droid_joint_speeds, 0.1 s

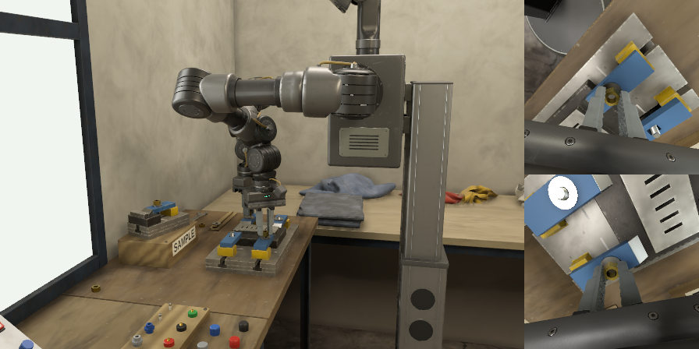R joints 88 13 -112 112 -70 -10 25, 418 -100 101, 0 0 -100, 30 95 0, 18. L joints 92 1 -122 128 -62 -17 -26, 318 81 101, 0 0 -100, 84 54 0, 18. Torso joints 860. Base. Camera -6 1362 542, 24 -95 -21, -97 -25 -1

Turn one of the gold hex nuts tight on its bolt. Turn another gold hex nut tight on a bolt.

[0.29, -0.05, -0.30, 0.15, 0.31, 0.13, 2.36, 1.00, 0.16, -0.13, 0.00, 0.10, -0.03, 0.05, -1.96, 1.00, -0.036, 0.000, 0.000, 0.00]
